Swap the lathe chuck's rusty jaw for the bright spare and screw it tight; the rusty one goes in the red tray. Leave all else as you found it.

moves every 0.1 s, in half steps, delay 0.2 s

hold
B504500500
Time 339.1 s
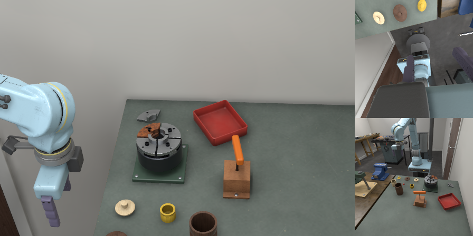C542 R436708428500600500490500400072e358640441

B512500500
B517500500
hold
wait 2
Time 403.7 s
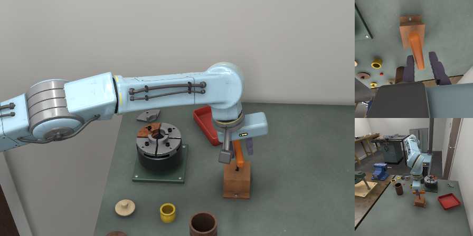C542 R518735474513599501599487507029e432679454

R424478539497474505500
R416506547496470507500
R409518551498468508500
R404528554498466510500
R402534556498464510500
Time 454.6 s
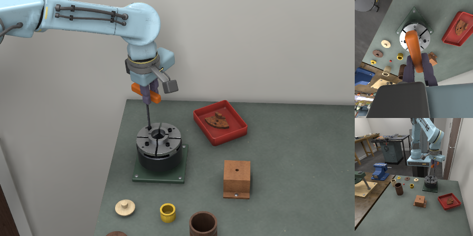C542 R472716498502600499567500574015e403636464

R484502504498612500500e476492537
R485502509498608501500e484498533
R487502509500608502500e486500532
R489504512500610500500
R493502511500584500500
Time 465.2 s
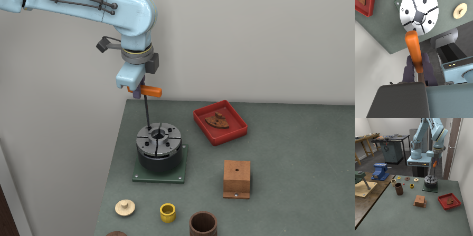C542 R467714505497600500479499402015e393637486

R498500483500386498500
R502500484498388500500
R506500483500388500500
R509500488500392500500
R511500488500392498500
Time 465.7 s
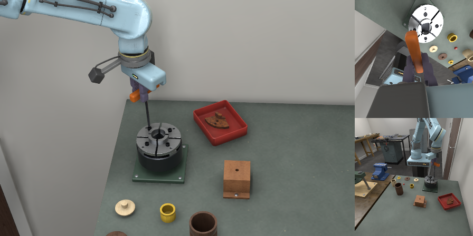C542 R467714500499600497576499435015e395634477

R513498491500390498500
R514498493500390500500
R515500498500392500500
R516502500502394500500
R514502501502406500500e516510484
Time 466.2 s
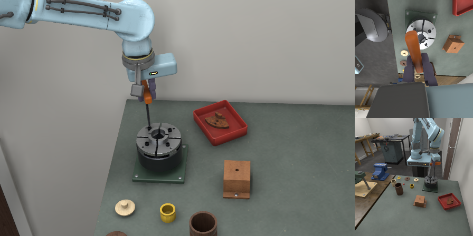C542 R470713498502600497594499533015e399634468

R508514502500444500500
R501522502500480500500
R500516500
hold
hold
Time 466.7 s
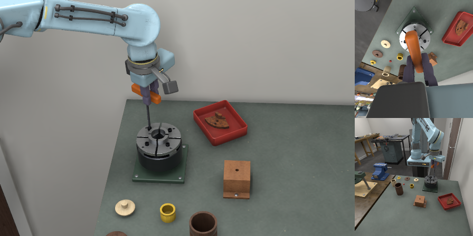C542 R472716498502600499563499578015e403636465

R494506499500544500500
R486506497500590500500
R484506500498608500500
R483506504498608501500
R484506506500610502500
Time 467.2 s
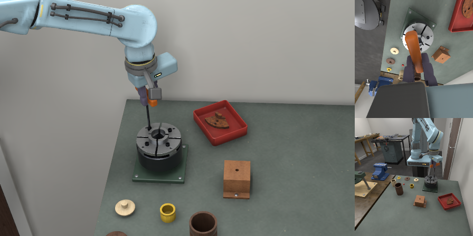C542 R471716497502600499589498545015e401635466

R485506509500614502500
R487504511500614502500
R490504514500612502500
R494504515500612502500e489508543
R498504518500614502500
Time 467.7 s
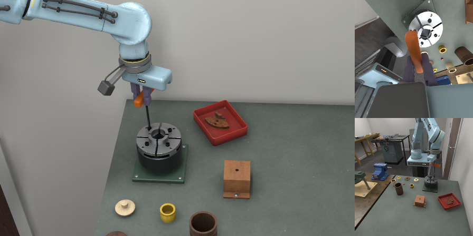C542 R467716500500600498584499446015e396634474

R500504518500618502500
R504504516500616500500
R507504514500618502500
R511504513500620502500
R514504510500618502500
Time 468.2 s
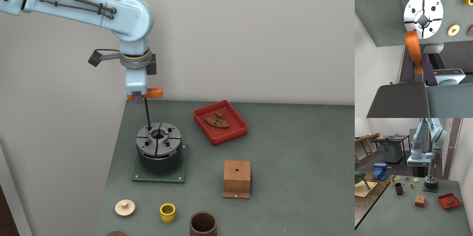C542 R467716504498600499494499400015e394636484

R515504508500618500500e500526543
R516504504500616500500e498528543
R516504500500616502500e501528539
R516504496500616502500
R515504491500618500500
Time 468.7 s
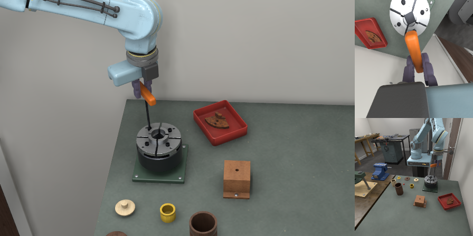C542 R471716506498600502408499460015e393642494

R513504489498616500500
R512504486500618502500
R508504484500618502500
R504504483500618502500e496540540
R501498488498588500500e496530532
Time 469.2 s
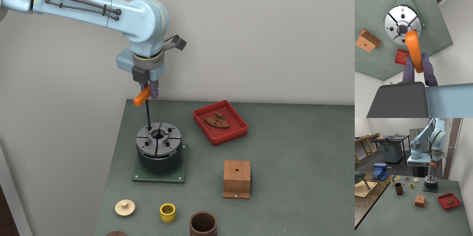C542 R474716503501600503422499563015e394649503

R499488496498536500500
R499484504500476500500
R498488510500424500500
R496496516500396500500
R492498516500386500500
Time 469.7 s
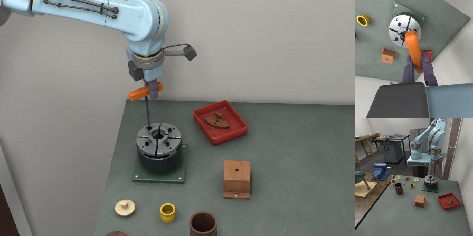C542 R475714502501600502446499584015e393653507

R490498514500386498500
R487498511500386498500
R486498507500384500500
R484500504500384500500e501480471
R484500500500386500500
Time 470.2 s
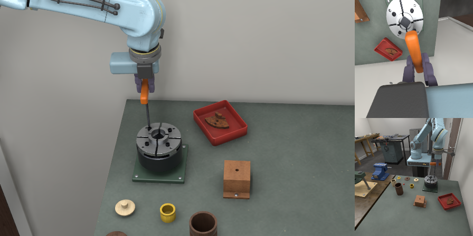C542 R472714506500600502400500492015e393644498

R482500498500386500500
R484498492500384500500
R486500490500386500500
R490500489500386500500
R493500486500386498500
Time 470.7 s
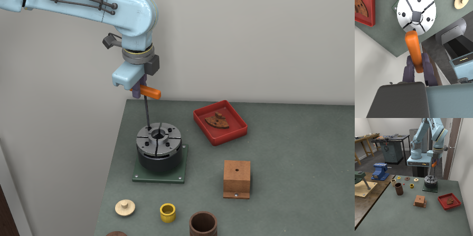C542 R468714505497600501462499408015e393638488

R496500483500384498500
R498498483500386498500e503488470
R502500484500386500500
R505500487500390500500
R510498486500392498500
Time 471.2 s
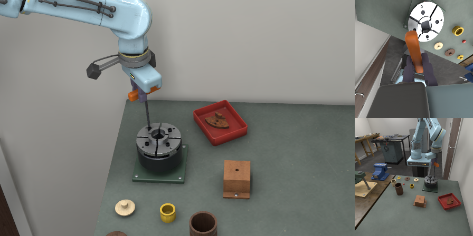C542 R466714501498600498564500423015e394634479

R511498488500392498500
R513500491500390500500
R516502494500392500500
R517500498500392500500
R516498502500392498500
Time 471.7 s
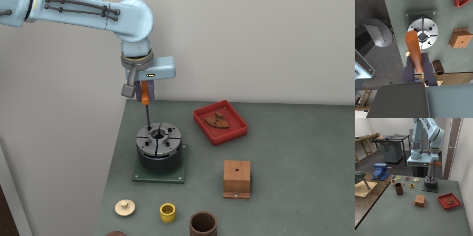C542 R469714498501600497599500516015e398634470

R514502503502404500500
R508512502502440500500
R504522501
R500516500500498500500
R500508500500500500500
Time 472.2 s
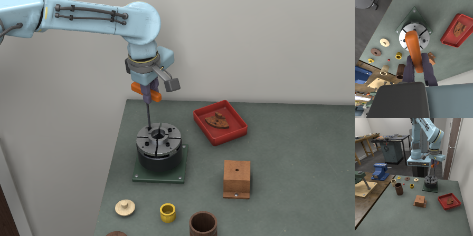C542 R473716498502600499559499581015e403636463

hold
hold
R492506498500544500500e489494520
R486506497500588500500e480490530
R484506500498608501500
R483506502500610502500
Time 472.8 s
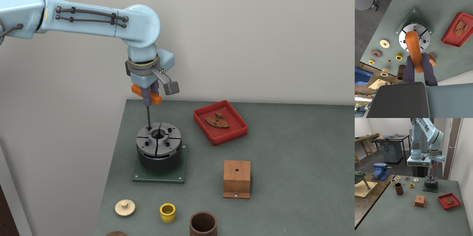C542 R472716498502600500568499573015e402636465

R484506506500610502500
R485504509500610502500
R486504513500612502500
R488504514500610502500
R492504516500614502500
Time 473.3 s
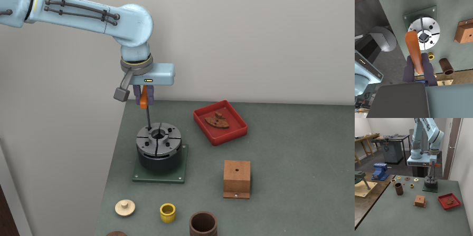C542 R468716498500600498598499480015e397634472

R496504517500616502500
R500504518500618502500
R504504517500618502500e493516546
R506504516500618502500
R509504513500618500500
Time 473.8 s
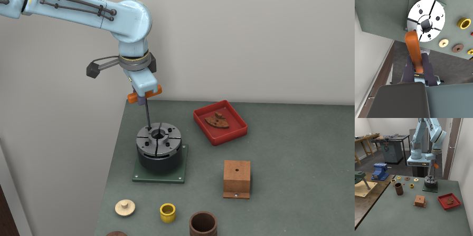C542 R466716502498600498531499405015e394635481

R512504509500618500500
R515504508500616502500
R517504504500616502500
R516504500500616500500e500530541
R516504496500616500500
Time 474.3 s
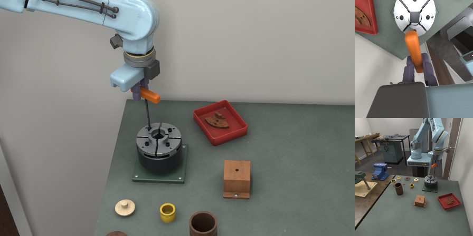C542 R469716506498600501430499429015e393640492

R516504494498618501500
R515504489500618502500
R512504486500618500500
R508504485498616500500
R504504483498618501500
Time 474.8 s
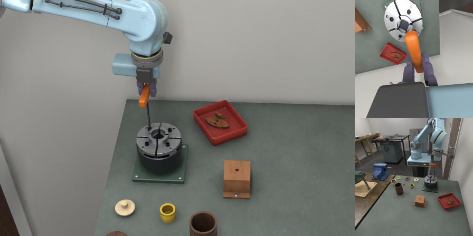C542 R474717505500600503405499530015e394648501

R503498486500588502500
R501488494500534500500
R499484504498476500500e497492497
R497488512499424498500e498478483
R494496515500396500500e501472471
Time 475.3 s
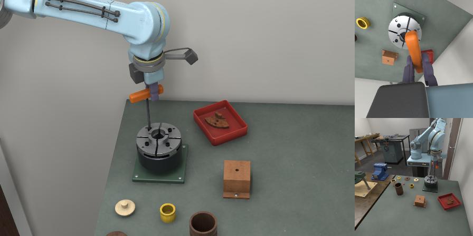C542 R475716501501600502455499589015e393653507

R490498514500386500500
R488498514500384500500
R487498511500386500500
R486498507500386500500
R483500504500384500500
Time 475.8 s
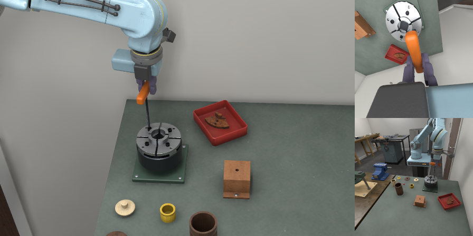C542 R473714505500600502404500529015e393646500

R482500500500388500500
R484500496500386500500
R485500492500386500500
R486500488500386500500e500482469
R489498487500384500500e500484469
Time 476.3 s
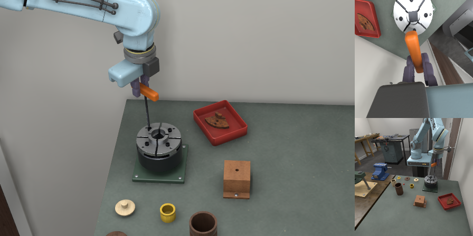C542 R469714506498600501438499421015e393639490

R493498486500384500500e502484466
R498500483500384498500e505486464
R500500484500386498500
R502500484500386500500
R508498485500390500500
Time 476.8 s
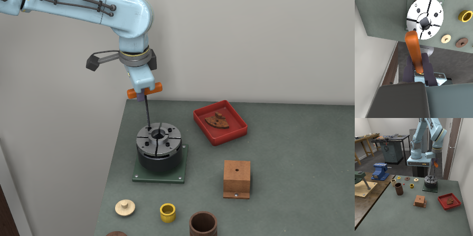C542 R466714502498600498541499409015e394634481

R510500486500390500500
R513500489500390498500
R514500493500390498500
R516498496500390500500
R515500498500392500500
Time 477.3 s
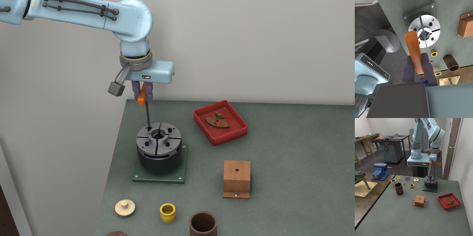C542 R468714498500600497600499490015e397633471

R516500502502394500500
R514502503502402500500e518510484
R510514502500440500500
R501522502500478500500
R500516500
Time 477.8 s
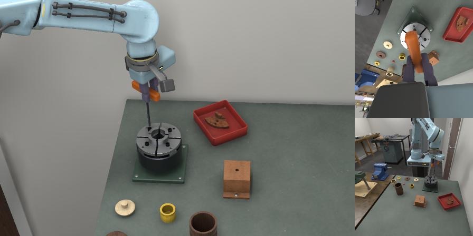C542 R472714498502600499562499579015e402636464

R500506500
hold
hold
R494506499500544500500
R486506497500588500500
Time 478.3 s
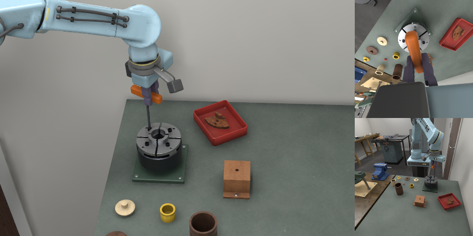C542 R473717498502600499554499584015e403637464

R484506498500606502500
R484504500500610502500
R483504504500612502500
R484504508498612501500
R487504511498610501500
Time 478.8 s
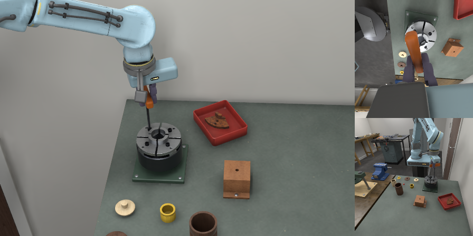C542 R469717498501600498599499517015e400634468

R488504514500610502500
R492504515500614500500
R494504515500614502500e487508542
R498504516500616502500e491512545
R502504517500616502500e494516542
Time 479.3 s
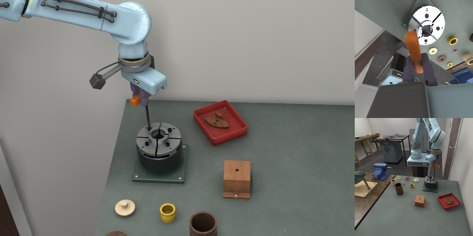C542 R466717501499600498564499423015e395634477

R506504516500616502500
R509504515500618502500
R512504511500618500500
R515504508500620500500
R517504504500618502500
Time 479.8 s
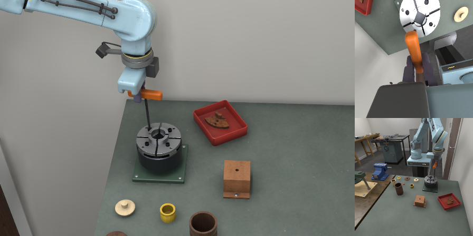C542 R468717505498600500462499407015e394638488

R518504500500618502500e502530542
R517504498500618500500e500530543
R516504494498616500500e499530539
R515504491500616502500e500532535
R514504487500618502500
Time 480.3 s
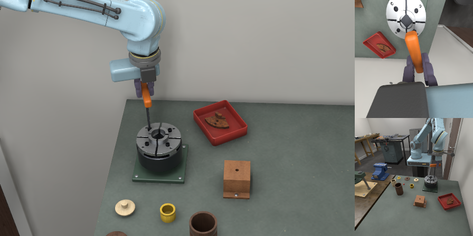C542 R472717506499600503400499491015e394645498

R508504485498618500500
R504504483498616500500
R503498486500588500500
R501488494500536502500
R499484504498476500500
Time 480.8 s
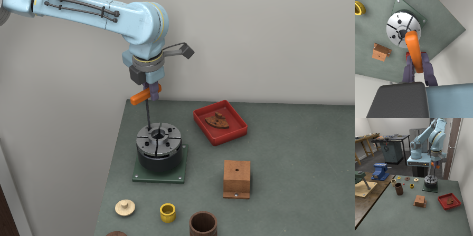C542 R475717502502600503444499583015e393652507

R497488512500424498500
R494496515500394500500
R491498512500386500500
R487498511500386500500e499474471
R485498509500388500500
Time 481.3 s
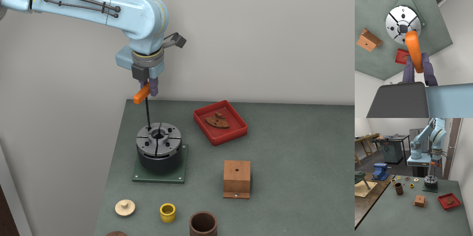C542 R474715504500600502410499544015e393649503

R484500506500384500500
R483498502500384500500
R484498500500384498500
R484500496500386498500
R486500490500386500500
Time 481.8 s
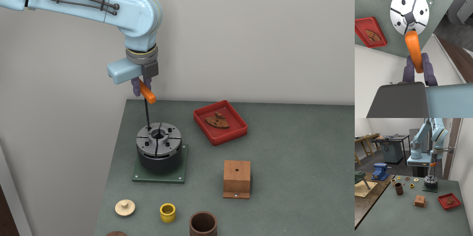C542 R470714506498600502420499440015e393641494

R488500489500388500500
R491500487500386500500e501484471
R494500484498386500500
R498498483499386498500
R500498484500390498500
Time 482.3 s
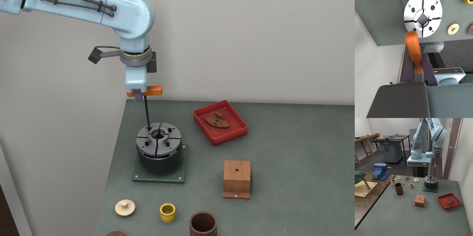C542 R466714503497600499515499401015e394636484

R504500484500392500500
R507500487500390500500
R511500488500390500500
R513498489500392500500
R514500493502394500500
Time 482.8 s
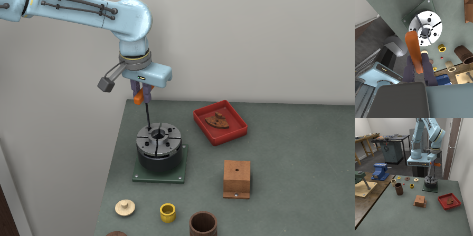C542 R467714499500600497594499465015e396633475

R516500496502392500500
R515500498500390500500e516508477
R514500501500394500500e515510481
R513502505502400500500e517510480
R509512504502436500500
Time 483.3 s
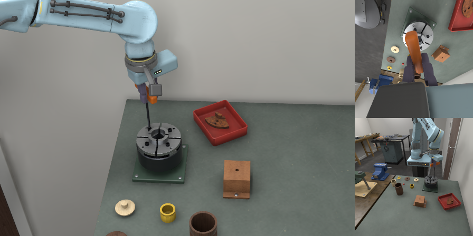C542 R471714498502600498578500562015e401635467

R504522501500476498500
R500518502
R500506500500500500500
hold
hold
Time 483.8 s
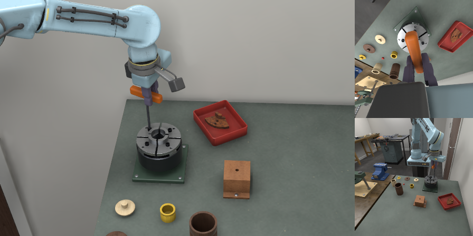C542 R473717498503600500549499587015e404636464

R493506496500548500500
R487506495500594500500
R484506498500608502500
R484504500500610502500
R483504504500612502500
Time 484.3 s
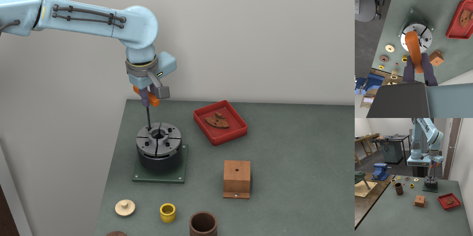C542 R471717498503600499581499559015e402635466

R484504508500612502500
R487504511500612502500
R488504514500612502500e484504541
R492504515500612502500
R494504517500616502500
